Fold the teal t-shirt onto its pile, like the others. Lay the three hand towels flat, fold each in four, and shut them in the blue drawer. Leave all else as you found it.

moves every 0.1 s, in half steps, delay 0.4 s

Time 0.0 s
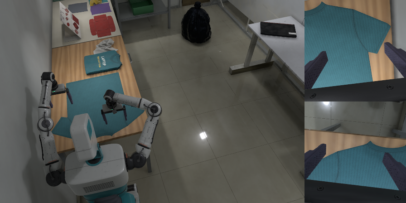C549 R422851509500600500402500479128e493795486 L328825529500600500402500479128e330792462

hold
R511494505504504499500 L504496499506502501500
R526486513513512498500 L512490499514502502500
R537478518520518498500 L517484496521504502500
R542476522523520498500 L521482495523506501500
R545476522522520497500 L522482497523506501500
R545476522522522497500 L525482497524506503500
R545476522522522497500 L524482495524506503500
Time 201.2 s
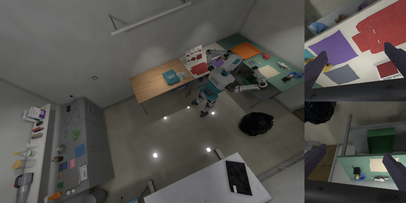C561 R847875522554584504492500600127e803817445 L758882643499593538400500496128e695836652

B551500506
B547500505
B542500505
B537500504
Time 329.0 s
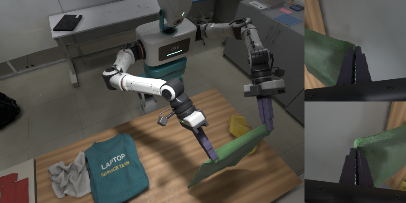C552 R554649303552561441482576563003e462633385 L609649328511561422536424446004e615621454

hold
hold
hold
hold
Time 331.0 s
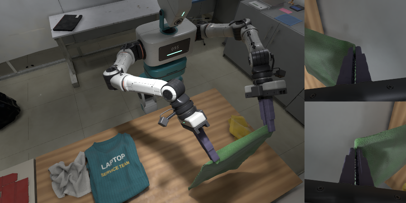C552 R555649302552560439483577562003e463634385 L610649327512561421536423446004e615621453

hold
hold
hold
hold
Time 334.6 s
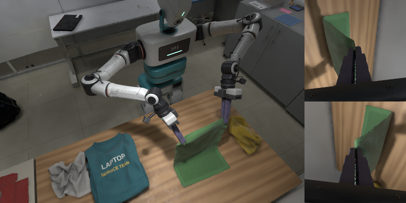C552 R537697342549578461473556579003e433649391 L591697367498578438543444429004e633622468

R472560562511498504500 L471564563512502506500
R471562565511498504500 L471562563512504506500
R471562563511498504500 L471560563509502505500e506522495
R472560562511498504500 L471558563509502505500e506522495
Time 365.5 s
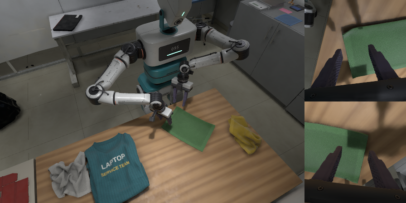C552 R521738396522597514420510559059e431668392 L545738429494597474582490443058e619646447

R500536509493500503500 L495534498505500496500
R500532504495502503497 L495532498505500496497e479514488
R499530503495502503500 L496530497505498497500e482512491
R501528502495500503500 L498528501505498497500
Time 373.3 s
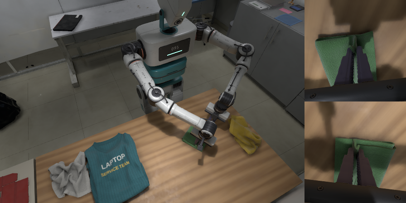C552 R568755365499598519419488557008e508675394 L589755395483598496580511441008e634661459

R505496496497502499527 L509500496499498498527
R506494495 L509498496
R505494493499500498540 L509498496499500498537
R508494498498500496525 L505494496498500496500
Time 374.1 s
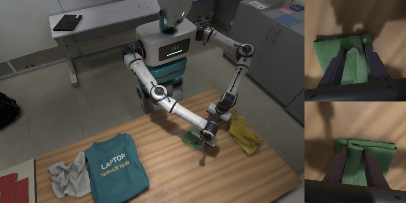C552 R570755364499598517419489558047e510674395 L591755394483598495580511442050e635661459

R499478498494502492503 L500478500494500492504
R496468502494502492500 L498466501494500492500
R497458504494500492500 L497456504494500492500
R494448505494500492500 L495448504496500491500
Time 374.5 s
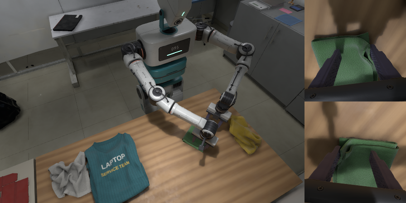C552 R571753363502599516419492558065e507674393 L592754393486599493581507442064e635659459

R492444506496500491500 L493446503496498491500
R493464503 L495464503
R498488501500500500503 L498488501499500498500
hold
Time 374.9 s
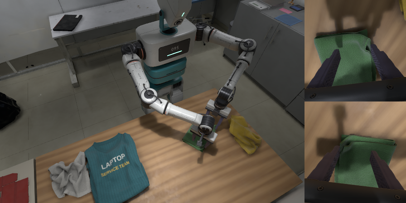C552 R570746364508599510419500559068e497672387 L592746393492599488581499442068e635653460

hold
hold
hold
hold
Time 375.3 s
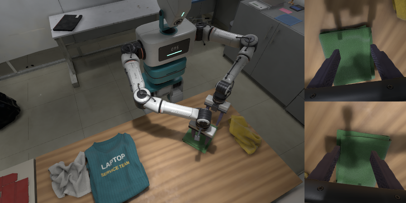C552 R569738364512599508419505559068e490669385 L591739394497599486582494443068e635648460

B500500499
B499500491
B498500476
R497500499 B498500459
L497500499 B497500446
R497502499 L497500499 B496500437
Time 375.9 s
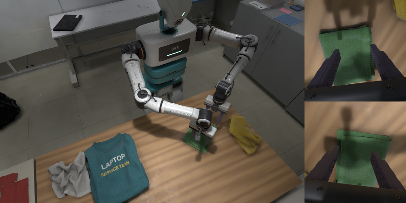C552 R569738364512599508419505559071e490669385 L590739394497599486581495442068e635648459

R498500501 B496500434
L498500501 B496500436
B497501444
B498501455
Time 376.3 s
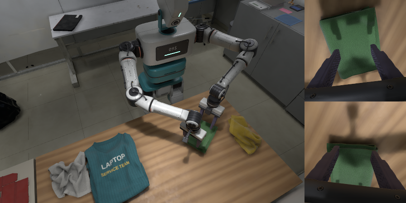C552 R550739359512599506428505569071e472669392 L575739386495599487573495432068e627648443

R503500501500500500500 B498500470
B499500487
R503500501 L503498501
hold
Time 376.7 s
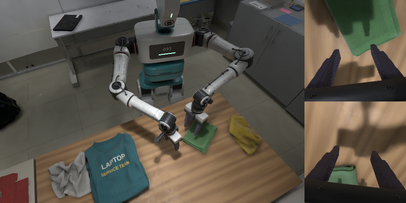C552 R523739358514599504442505581071e454669403 L553739379493599488559495420068e616648426

hold
hold
R464478495499498503500 L515488504501498497500
R432458488497498508500 L532476507501494497500
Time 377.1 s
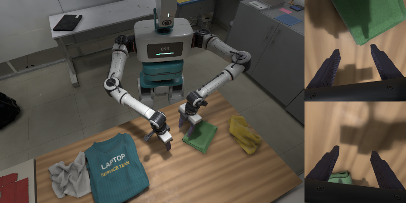C552 R518739358514599503445505584071e452669405 L549739378492599488556494417068e614648424

R417452489498498510500 L537470509501494497500
R416456492498496510500 L538472510502494495500
R415460494498496510500 L540474509502494495500
R414466497498496510500 L537478511503494496500
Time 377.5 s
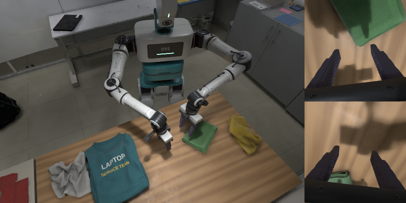C552 R516737357513599503445505583071e450668405 L550738378493599488557494418068e615647425

R416476501500496509500 L537480511503494496500
R416486501499498507497 L537484513500494496500e520482519
R413494504498502505500 L538486515500490496500
R412498507499504503495 L536486516501486497500
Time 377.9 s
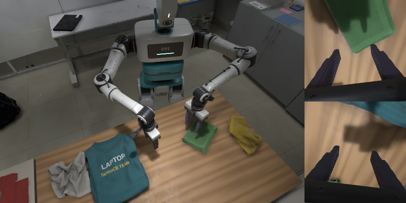C552 R497727355506600501442503582071e439662406 L559732380496599489560493421068e621644429

R410500510501506502500 L536488516502486499500
R409502513503506501496 L539490517502486499500
R406500517502506499500 L540492518501486497500
R406500521500506500500 L539492517501486497500
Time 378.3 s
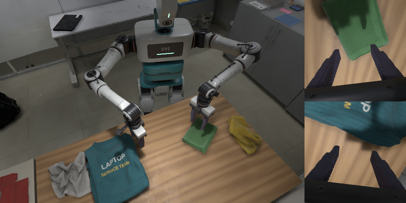C552 R478723356501600500441501581071e426659411 L567728383499599489565492424068e626641433

R408500522500508500500 L537492517501486497500
R412500525501508502496 L537492517501488497500
R416500529501506502500 L535494517500488500500
R420500532500506500500 L535494517500486500500e519494526
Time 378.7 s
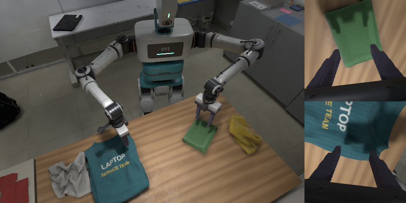C552 R458723358501600500445500584064e413660419 L575725387501599490573492432068e632640439

R424502535497504499500 L532494516501486497500
R424506537493504499500 L529494515499486498500
R422510540492504497500 L528496516499486498500
R422512545492504497500 L528496517499488498500
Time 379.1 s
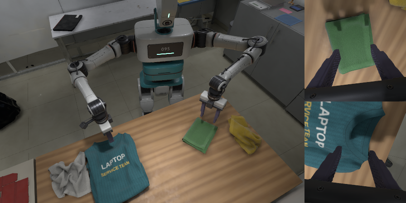C552 R436723365500600500450500587060e398659432 L585724391503599490580491440068e638639446

R422514549492502497500 L528496516499488498500
R421518552492502497500 L527496514500488500500
R423522553490504498500 L525496515500486500500
R428524553492504497500 L526496516499486498500
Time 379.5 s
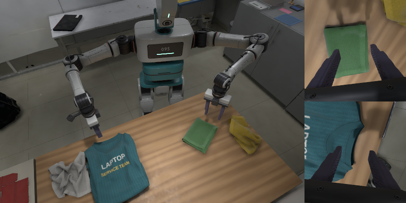C552 R422725372502600495453505588060e390659444 L590723394505599490585490448068e641639450

R431526551492504497500 L523498515499488498500
R436528547493504499500 L523498515500488500500
R446528544493502499500 L523498515500486500500
R455528540490502498500e497492559 L524498513499486498500
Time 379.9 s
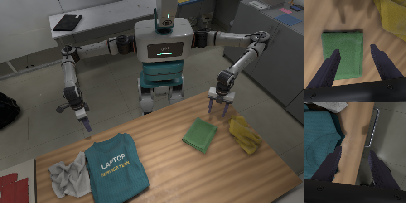C552 R404728383503599488455512588060e383658464 L596722397507599490590490457068e645640455

R464528535490504498500 L524498513499488498500
R474528528489504496500 L522498514499488498500
R483530524488502494500 L522500514500488500500
R489530519485500492500 L520500515498486501500
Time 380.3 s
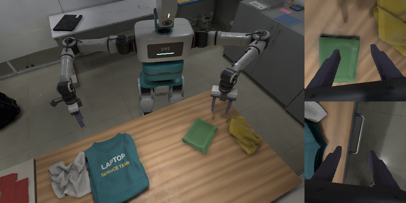C552 R390734394505598482457518588060e381655480 L601721401508599490593489466068e648641461

R494530516481498489500 L520500513498486501500
R494532516480498490497 L521500512498488501500
R494534514480500490500 L521500512500488500500
R495534513481500489500 L520500513501486502500
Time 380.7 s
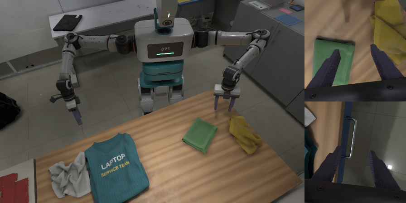C552 R384741400507596473460527587060e382653490 L606721404510599490596488475068e650643465

R497536512481500489500e504522527 L520500513499486503500
R499538512481498489500 L520500513498488501500
R499540512480498490500 L520500513498488501500
R501542511480500490500 L519500511498488501500
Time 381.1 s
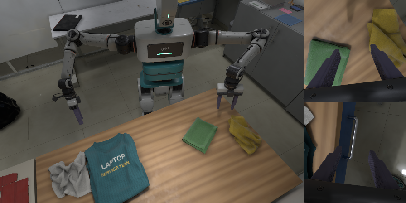C552 R383748404515590460462543582060e383653497 L611721407510599490598489485068e652645471

R504542509481500489500 L519500511500488500500
R508542507482498491497 L517500512500488500500
R510536506485498492497 L513500509500488500500
R506524504486498494497e526566525 L510500506498492501500
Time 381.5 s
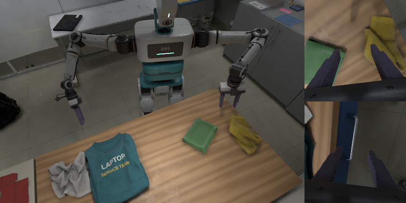C552 R382756406522582447466558574057e384659502 L615721409509599490599490495068e654647476

R503516501487498495500e551604542 L510500506498494501500
R508524503492500497500e571628537 L507500505500494500500e502498508
R508520503498502496500e551584518 L505500502
R503508501e517526503
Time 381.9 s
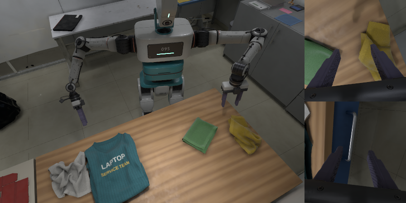C552 R384765408529572437470570565054e387673507 L619721412510599490599490504068e655649480

Re500502500 L500502500
hold
R502500495501500502495
R503506479
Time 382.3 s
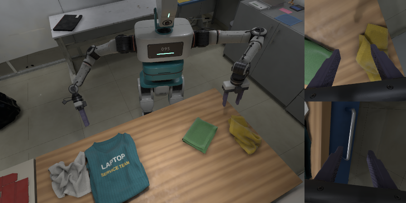C552 R385769408531566432473575561054e399694513 L620721413510599490599491508068e655649482

R505510464503500501490e492510470
R503512461503500501500e504528467
R505514464503500501484e516542470
R507516468503500501500e522548472
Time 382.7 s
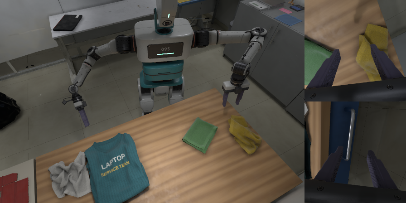C552 R385770408531567432472574561054e398694513 L620721413510599490599491508068e655649482

R504514471501500502494e523544473
R506514475501500502500e524538475
R507514477503500501500e522534476
R506514481e520530477
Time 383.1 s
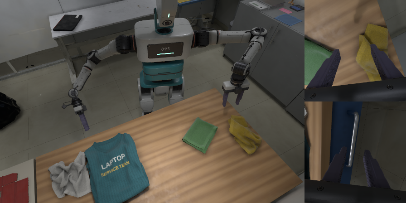C552 R386772400531568434472573562038e399700507 L620721413510599490599491508068e655649482

R506514484e520524481
R506516486e518522482
R507516488501500502497e515518486
hold
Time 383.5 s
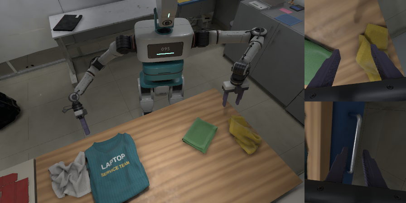C552 R388775394530569434471572563032e404709501 L620721413510599490599491508068e655649482

hold
hold
R500500500500500500497
R500500500
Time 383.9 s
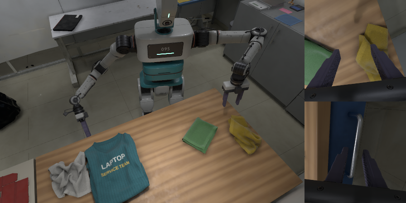C552 R389779391530570435471572563032e408714497 L620721413510599490599491508068e655649482

hold
hold
R502508495
R506514488499500498500e515516484
R506516484e521522479
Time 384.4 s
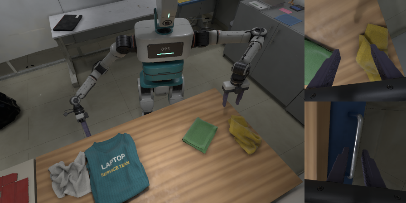C552 R389779391530570435471571564029e408714496 L620721413510599490599491508068e655649482

R506514486e517518481
R503510492500502500500
hold
R500500500
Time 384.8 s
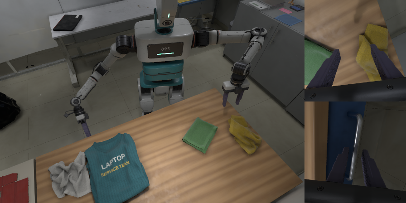C552 R390781389530569435471572563029e409715495 L620721413510599490599491508068e655649482

hold
hold
hold
R500500500500500500471
hold
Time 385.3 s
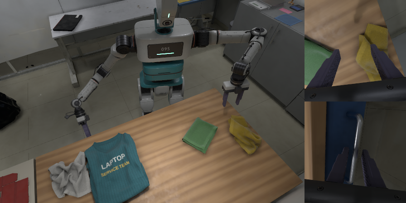C552 R390782388530569434472572563029e412718492 L620721413510599490599491508068e655649482

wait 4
R500500500500500500500
hold
hold
hold
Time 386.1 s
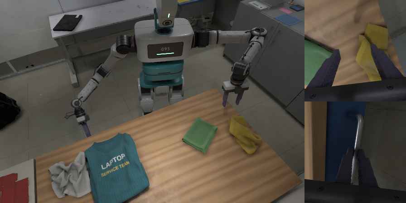C552 R390782388530569434471572563012e412718492 L620721413510599490599491508068e655649482

R495500509
R492500515e493492512
R489500523e488486517
R486502531e488484521
R483502539e487484524
R482502542504502500500e488484526
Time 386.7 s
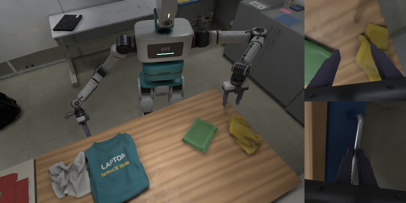C552 R390782388530569434471573562012e412718492 L620721413510599490599491508068e655649482

R482502542e484480528
R481502543e488482526
R480502545e493488523
R480502545
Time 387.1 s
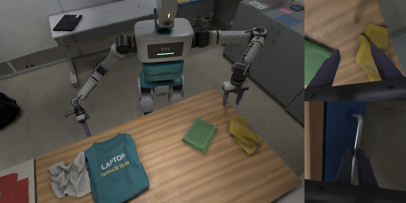C552 R389782391530568433471573562012e410715495 L620721413510599490599491508068e655649482

R481502547e490482525
R480502550e484474530
R478502551
R479502553
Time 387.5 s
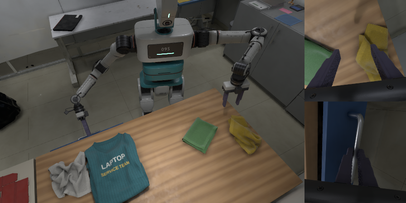C552 R386782398530568433471573562012e409713500 L620721413510599490599491508068e655649482

R477502553
R476502556
R477502558
R477502558
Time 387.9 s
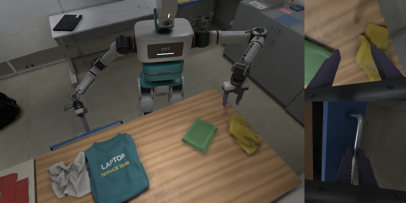C552 R383782404530568433471573562012e407710504 L620721413510599490599491508068e655649482

R476502561
R475502563
R473502564
R474502566e501490520
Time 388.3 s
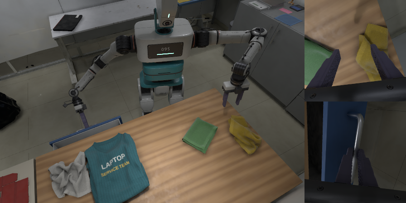C552 R379782412530568433471573562012e407709508 L620721413510599490599491508068e655649482

R473502569e502490519
R473502569e500488518
R474502570e498488519
R475502568e497488517
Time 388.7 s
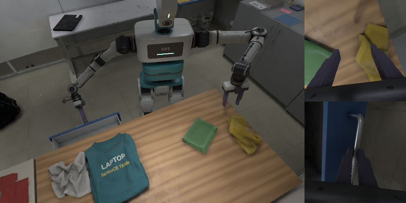C552 R374782423530568433471573562012e408707512 L620721413510599490599491508068e655649482

R482502551e497490512
hold
hold
R496502520
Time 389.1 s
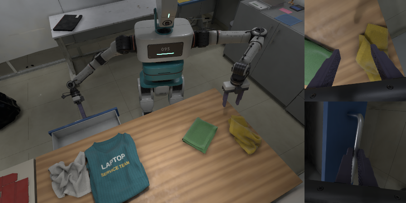C552 R370782433530568433471573562012e408706514 L620721413510599490599491508068e655649482

R496502520506500499510
R496502520506500499503
R496502520506502499518
hold
R499500503504500500513
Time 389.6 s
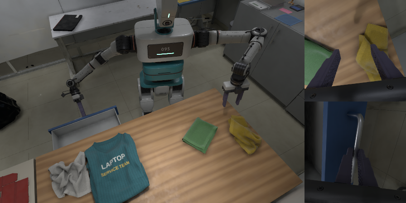C552 R369782435530568433471573562012e408705515 L620721413510599490599491508068e655649482

R494490512 L501500502
R490478525502500499506 L501500502
R487466533
R484458532500500500512
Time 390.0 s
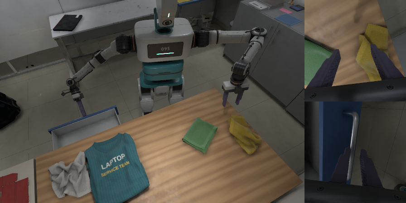C552 R368783438529570435472572564022e408704516 L620721413510599490599491508068e655649482

R489454519509500505500 L499500498
R497450504518500509512e479434535
R504444489520500510500e466408530
R507440483521500507513e464408517
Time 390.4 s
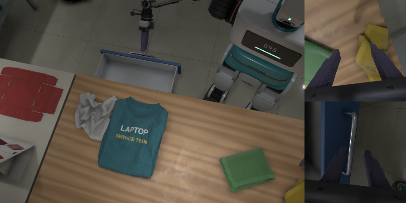C570 R451836452483571432519570568040e531758486 L630778269502599486582491444068e701707301

R495438478521500492500
R493438472522498495512
R492438470522498495500
R492440470522500495508
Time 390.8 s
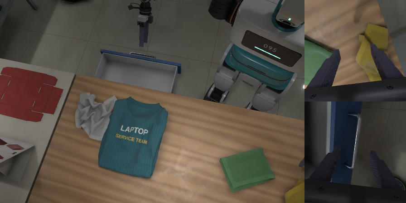C570 R451825454485579441521561576064e532744494 L630778269502599486582491444068e700706301

R490446469522502495500e467454495
R485448466522502495508
R480448462521500497500
R478450457523500498507
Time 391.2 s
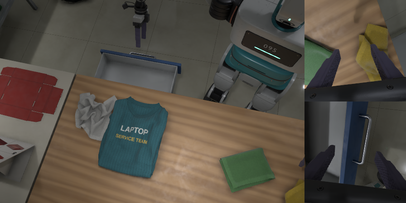C570 R450809447489590458523544587097e524724497 L630778269502599486582491444068e700707301

R474450452523502498500
R469452448521502497508e429490462
R466454444521500499500
R464454441522500499507
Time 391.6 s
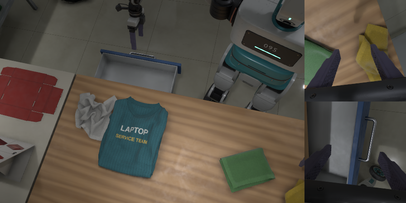C570 R447799441492596472525530592105e517717495 L630778269502599486582491444068e700706301

R463454438523500498500
R465458439521502497500
R478474463513500500500
R493492488
